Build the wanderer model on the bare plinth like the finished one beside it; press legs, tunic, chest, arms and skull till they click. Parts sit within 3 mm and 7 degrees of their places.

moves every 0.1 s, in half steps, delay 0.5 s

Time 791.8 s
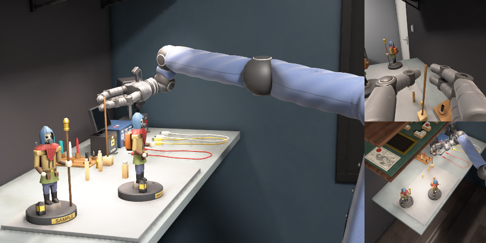C512 R436585729430517431430503572020t500478676i515521678m485520678e559557687

Rt500506500i500495500m500495500
Rt500504499
hold
Rt500502500
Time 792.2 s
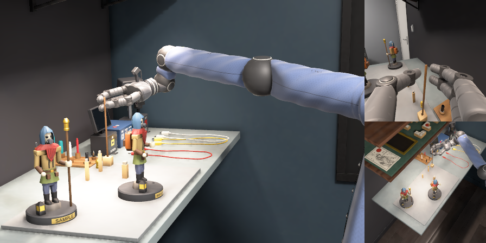C512 R435585729430517431430503571016t500480677i515519678m485519678e559557687

Rt500503499m500497499
Rm500496499
Rt500504499m500495498
Rt500504499i500498499m500495498
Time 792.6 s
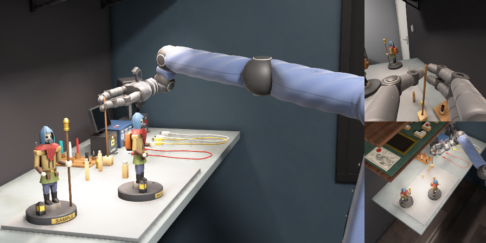C512 R436585729430517431430503571004t500487677i515513678m485514678e559557687

Ri500499500m500494498
R503494493i500499499m500494497
R503482493
R503466493e495492495
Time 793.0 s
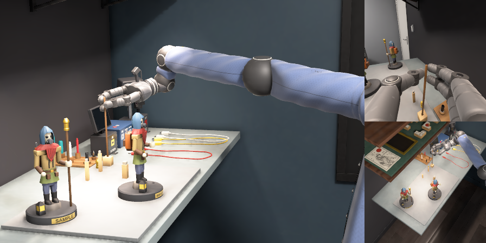C512 R436585729430517431430503571003t500488677i515513678m485513678e559557687

R503444493e497480496
R504426489500498500500e502472502
R515422477500494500500e515466504
R524432460500490500500
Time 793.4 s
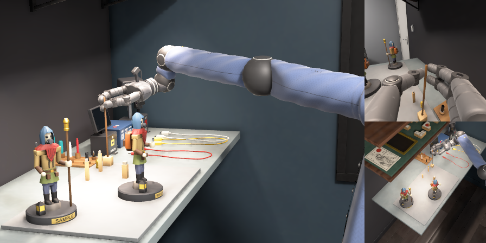C512 R435584729430517431430503571002t500488677i515513678m485512678e559556687

R535442438500486502500e546476525
R542450421500482502500e575492543
R549456413500480500500e591508551
R551458409502480500500e595522552
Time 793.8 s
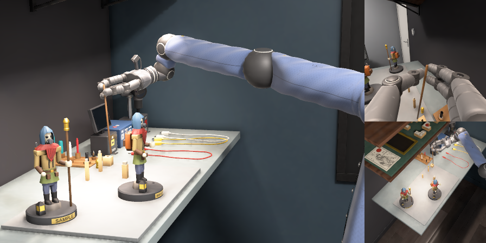C512 R437571728431517429429503570002t500488677i515514678m485511677e561548687

R548460406502478500500e590518547
R548460406500478502500e578510534
R548464404498478500500e569506528
R548464406498480500500e560504519
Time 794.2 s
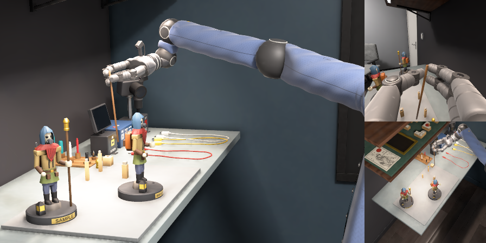C512 R445560714440517422421502561002t500488677i515514678m485511677e575545695

R552468405500480500500e549506519
R552470407498480502500e543510514
R552474405498480502500
R552480407498482500500
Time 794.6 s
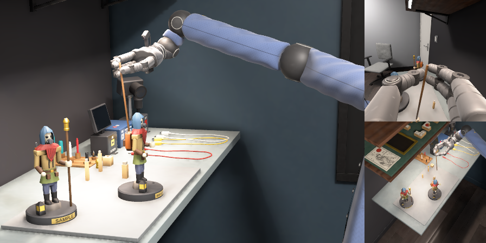C512 R455551695452517414413501549002t500488677i515514678m485511677e593549703

R551490413498484500500
R547502426498486500500
R532510448498488502500
R516516471500490502500
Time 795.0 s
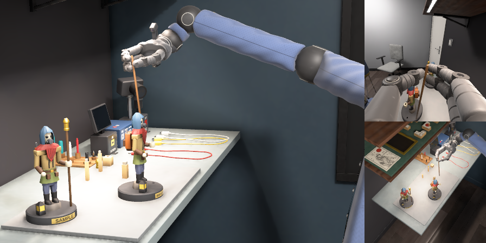C512 R465546679462517409408501538002t500488677i515514678m485511677e602551706

R506512487500494500500
hold
hold
hold
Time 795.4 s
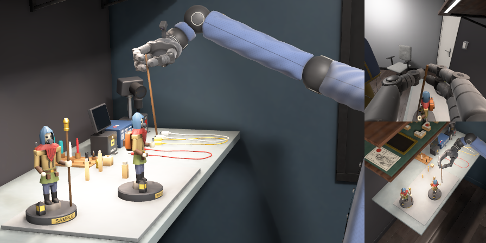C512 R476545662472516405404500528002t500488677i515514678m485511677e608561709

hold
hold
R497498496
hold
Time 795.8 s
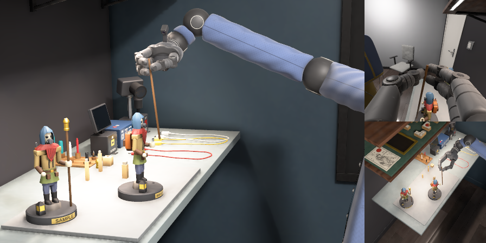C512 R477547661475516405403500526002t500488677i515514678m485511677e608561709

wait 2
R501484496
R501474496501500504500
R501478496502500510500
R501492496504500516500
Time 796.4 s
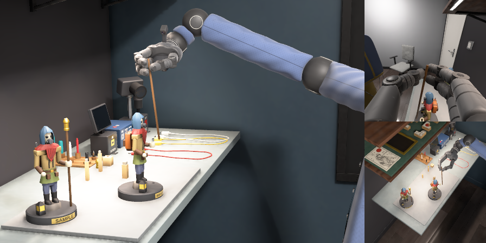C512 R476547661475516405403500526002t500488677i515514678m485511677e608560709

R501510496504500514500
R501520496501500508500
R501516496
hold
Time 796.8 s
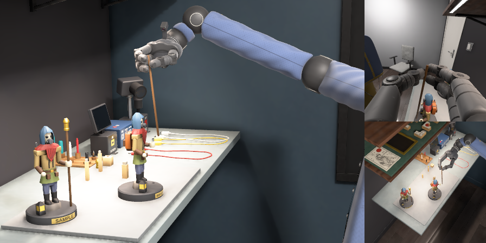C512 R476544661474516405403498526002t500488677i515514678m485511677e607559709

R501496496
hold
hold
R501500496502500502500
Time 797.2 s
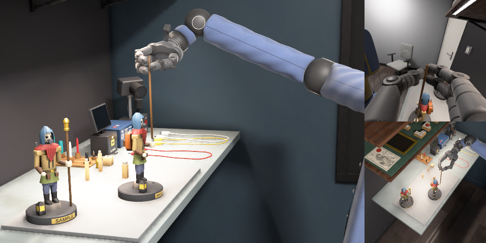C512 R476547661473516405404490526002t500488677i515514678m485511677e609561709

R501504496
R501504496
R501504496
R501504496
R501504496
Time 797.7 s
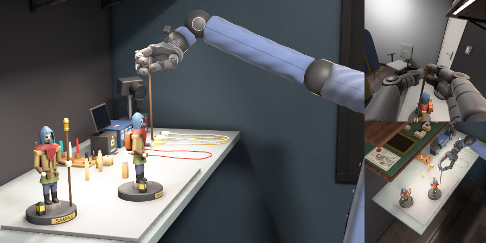C512 R476547661473515405404490526002t500488677i515514678m485511677e609562709

R501504496
R501504496
hold
hold
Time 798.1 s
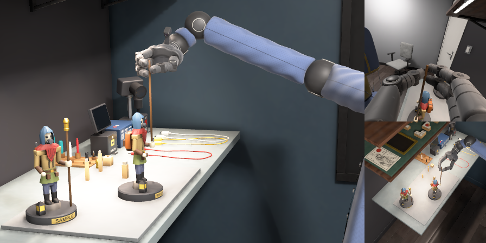C512 R476549661473516405404489526002t500488677i515514678m485511677e610563709

hold
R499512494
R499528494e508506501
R499542496
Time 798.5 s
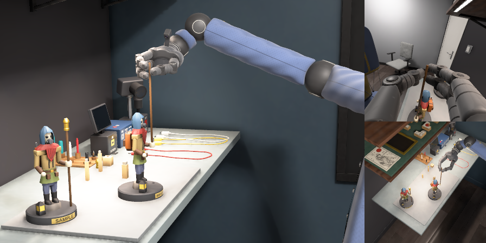C512 R476550661473516405404489525002t500488677i515514678m485511677e610563709

R501550496
R501556494
R501558496
R501558496
R501556496
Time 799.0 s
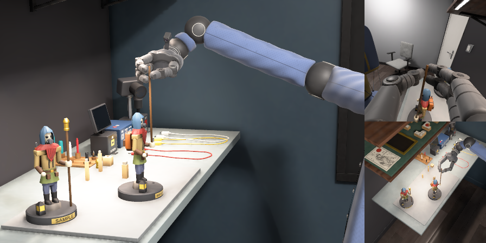C512 R476554661473516405404490525002t500488677i515514678m485511677e611565710

R501546496
R502534498
R501522496
R501510496
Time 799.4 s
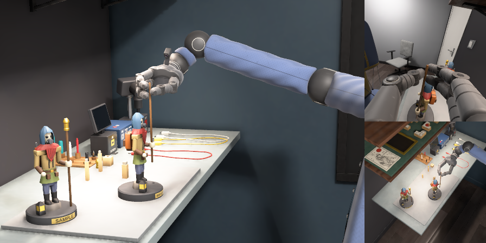C512 R476567660473516405404489525002t500488677i515514678m485511677e613572710

R501502496
hold
hold
hold
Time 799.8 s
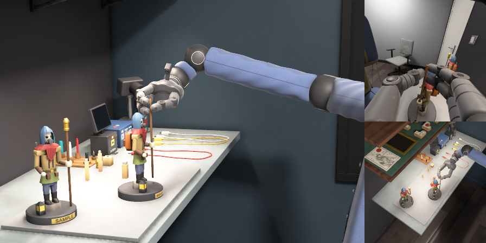C512 R476577660473516405404489526002t500488677i515514678m485511677e614575710

hold
hold
hold
hold
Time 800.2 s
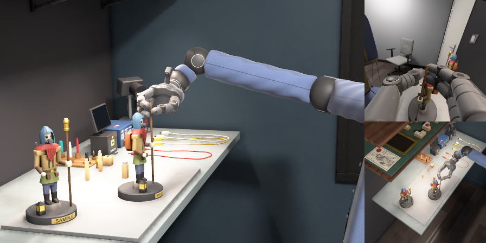C512 R476578660473516405404489526002t500488677i515514678m485511677e614575710

hold
R499500496502500498500
R499502496
R501504496
R501504496
R501504496
R499504496
hold
R502500498
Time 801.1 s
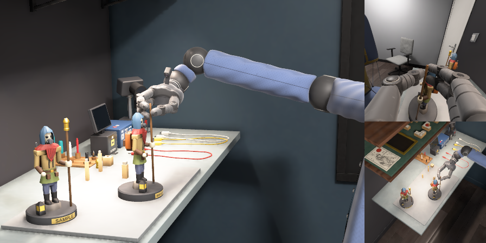C512 R476579660473517405404490525002t500488677i515514678m485511677e613575710

hold
hold
hold
R503504493
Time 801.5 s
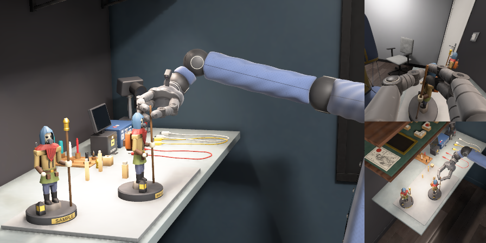C512 R476580660473517405404490525002t500488677i515514678m485511677e613576710

R505510491500500502500
R503512493
R501510496
hold
hold
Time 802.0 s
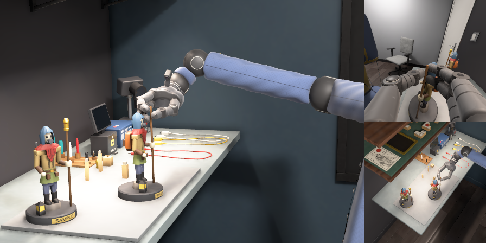C512 R476580660473517405404490525002t500488677i515514678m485511677e614576710

R501498496502500500500
hold
Rt500500499i500499500m500501501
Rt500500499
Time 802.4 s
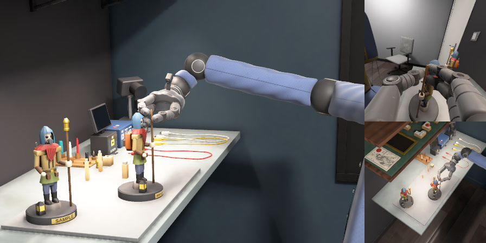C512 R477583660473517405404489526002t500488677i515514678m485511677e614577710

Rt500499500i500501500m500501500
Rt500498500i500502499m500501499
Rt500497500i500504499m500503499
Rt500495500i500505500m500504500
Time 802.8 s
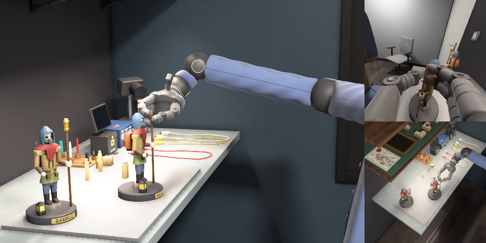C512 R477583660473517405404489525002t500488677i515514678m485511677e614577710

Rt500489500i500509501m500510501
Rt500491500i500506501m500508501
hold
hold
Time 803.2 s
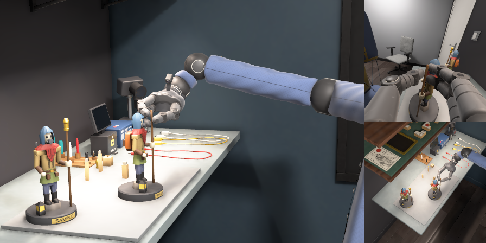C512 R477583660473517405404489525004t500487677i515515678m485513678e614577710

hold
R503496504
R505494509
R507492517
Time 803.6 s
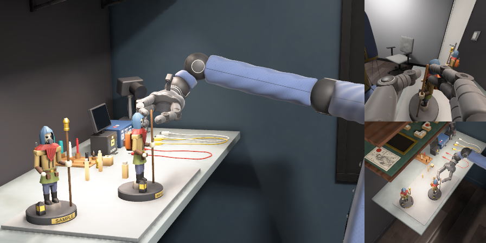C512 R477583660473517405404489525021t500478677i515522678m485520678e614577710

R507492521
R507492521
R506492515
R505496505
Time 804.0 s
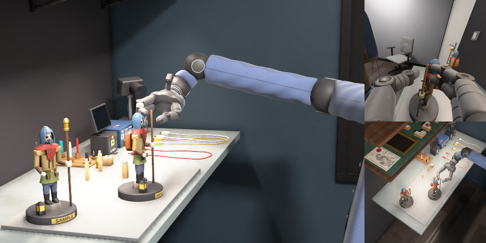C512 R477583661473517405404489525024t500476677i515523678m485523678e615576710

R502496500
hold
hold
R503496508t500499500i500502500m500502500e500480500
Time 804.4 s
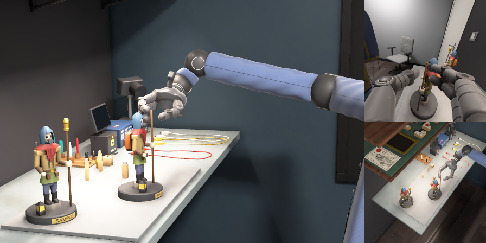C512 R479582666473517405404489525024t500476677i515523678m485523678e615573710

R505494521502500502500
R496502539508504501500
R482514553514506500500t500499500
R464528558520508499500
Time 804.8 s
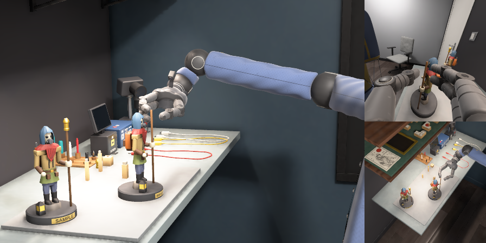C512 R479582666473517405404489525024t500476677i515523678m485523678e615572710

R452538556524510498500
R443546553528510498500
R441548552528510498500
R441548550528510498500
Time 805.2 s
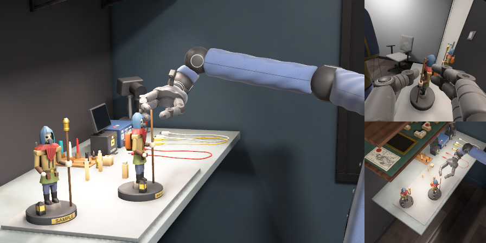C512 R477584675471522407404488527027t500475677i515525678m485524678e613563710

R443550551528512500500
R441548554528510500500
R442548556526510498500e431476472
R440546556526510498500e424482465
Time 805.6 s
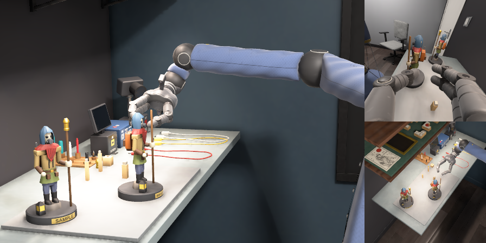C512 R466594688466538414406484530028t500474677i515525678m485524678e601552706

R442544559524510498500e415494459
R441544562522508499500
R441546562520508499500
R444542557520508499500
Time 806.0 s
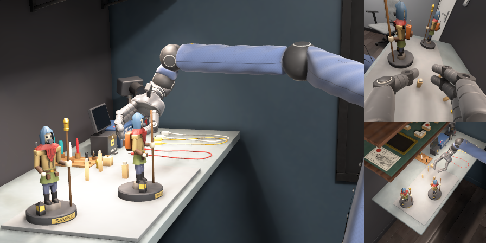C512 R453605700461553425408478533028t500474677i515525678m485524678e588546701

R451536550518508499500
R463524534516506500500
R476516516512504498500
R490506504
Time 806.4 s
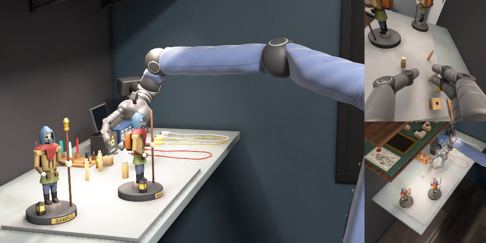C512 R440615714458563435410474534028t500474677i515525678m485524678e569545691

hold
R502498498502502502500
R501498496
hold
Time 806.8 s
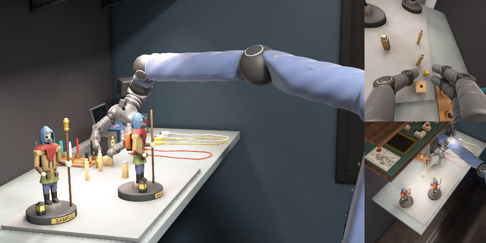C512 R432622723456570443410472534028t500474677i515525678m485524678e555549683

R501498494
R498504490
R496510484
R491518479
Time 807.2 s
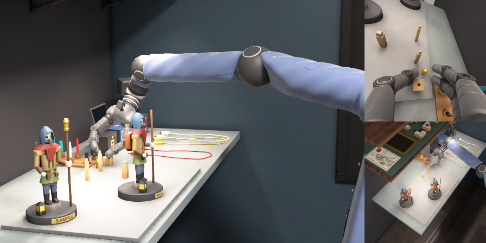C512 R432622723456571445411471535028t500474677i515525678m485524678e555549683

R488522478
R489518479
R494512485
R498504490
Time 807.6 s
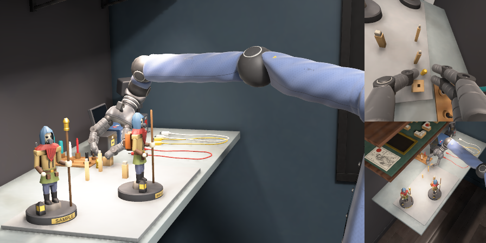C512 R431623722456571445411471535028t500474677i515525678m485524678e555549683

hold
hold
hold
Rt500503501m500497501
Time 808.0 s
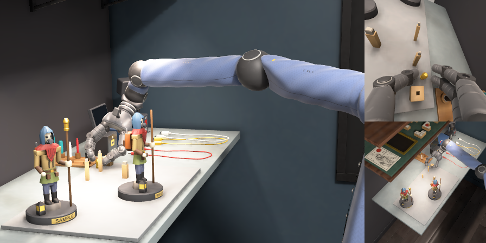C512 R428627719456571445411471535028t500474677i515525678m485524678e554552683

Rm500496500
Rt500504501
Rt500505500m500495499
Rt500506499m500495499
Rt500506499m500495499
Rm500495499
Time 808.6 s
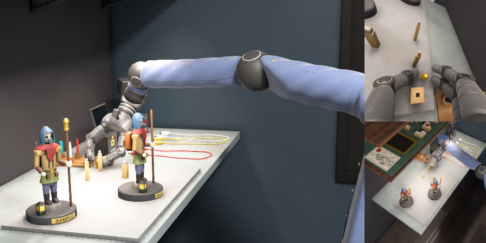C512 R428628719455571445411471535026t500475677i515525678m485524679e554553683

Rm500495499
hold
Rt500502499m500496499
Rt500503499
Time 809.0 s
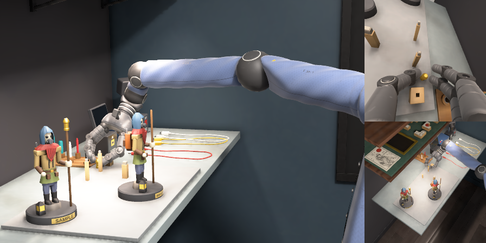C512 R428628719455571445411471535018t500481677i515525678m485518678e554553683

Rt500504498
Rt500504498
Rt500504498
hold
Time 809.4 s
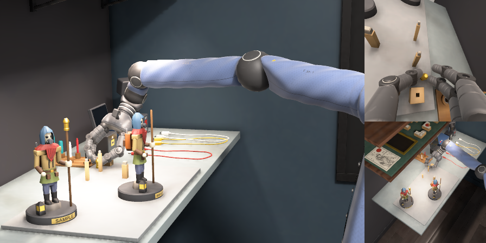C512 R428628719455571445411471535014t500483677i515525678m485515677e554553683

hold
R503498495
hold
hold
